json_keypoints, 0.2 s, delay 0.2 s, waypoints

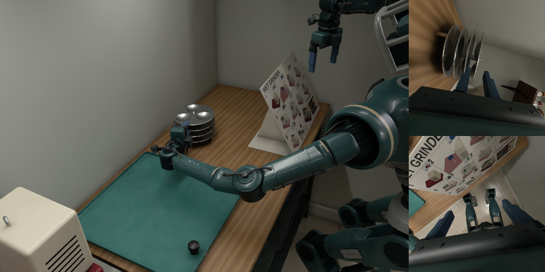R 352 -16 326, 0 0 -100, 0 -100 0, 110. L 609 413 117, 64 -77 -5, 3 -3 100, 29. Base. Camera -335 999 809, 68 -48 -55, -60 -80 -5
{"right": {"points": [352.1, -16.5, 446.2, 352.1, 48.7, 326.2, 352.0, -81.3, 326.1]}, "left": {"points": [532.9, 505.2, 122.2, 610.1, 412.1, 141.1, 608.6, 413.7, 92.4]}, "base": [0.0, 0.0, 0.000]}

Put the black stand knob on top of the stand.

{"right": {"points": [352.0, -16.5, 446.2, 352.1, 48.6, 326.3, 352.0, -81.4, 326.1]}, "left": {"points": [473.1, 550.2, 150.1, 551.9, 453.2, 156.2, 541.7, 466.1, 87.8]}}
